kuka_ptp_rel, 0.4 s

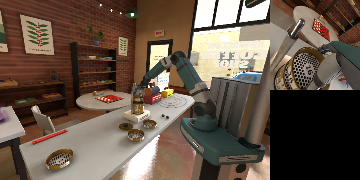R joints 64 32 94 18 0, 350 -565 206, 0 0 -100, 43 -90 0, 96, tips 16 -24 117, 22 112 121, 4 110 124. Torso joints 594. Base. Camera 527 577 550, -12 -97 -22, -99 12 4

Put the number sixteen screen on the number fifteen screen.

PTP_REL {A1 0.02, A2 1.20, A3 1.03, A4 -2.00, A5 -0.02}
SET_index({index_x -0.3, index_y -1.8, index_z 0.2})
SET_middle({middle_x -0.5, middle_y -1.0, middle_z 0.0})
